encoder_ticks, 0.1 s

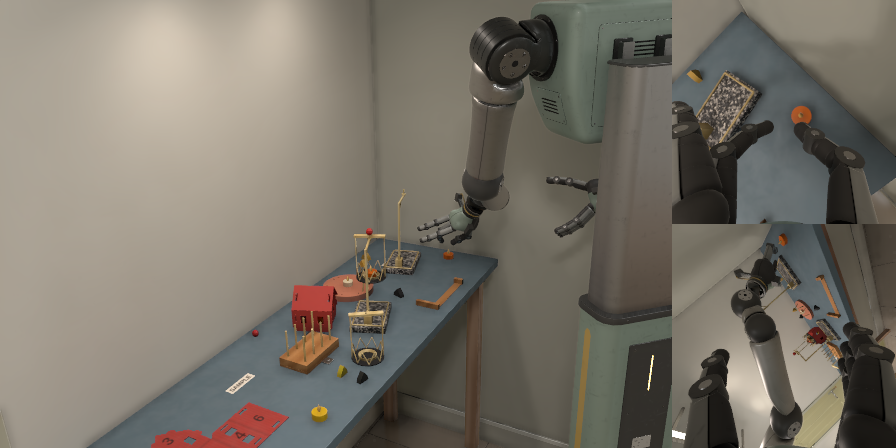R joints -35 45 -27 124 -9 1 -134, 313 -66 268, 56 76 -34, -61 10 -78, 126, tips 0 -75 145, 23 74 147, 0 74 147, -23 74 147. L joints 21 -2 -42 53 34 -49 98, 628 116 75, 54 26 -80, 2 -96 -29, 23, tips 0 21 144, 23 -100 131, 0 -20 146, -23 -100 131. Torso joints 929. Base. Camera -1167 870 871, 91 -20 -35, -23 -97 -5
1650,2563,1742,3461,1951,2057,526,126,0,-75,145,23,74,147,0,74,147,-23,74,147,2281,2027,1572,2647,2430,1493,3167,23,0,21,144,23,-100,131,0,-20,146,-23,-100,131,929,0,0,2048

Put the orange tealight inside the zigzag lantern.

1651,2563,1741,3461,1951,2057,526,126,0,-75,145,23,74,147,0,74,147,-23,74,147,2270,2018,1640,2663,2368,1508,3235,23,0,21,144,23,-104,128,0,-20,146,-23,-104,128,929,0,0,2048
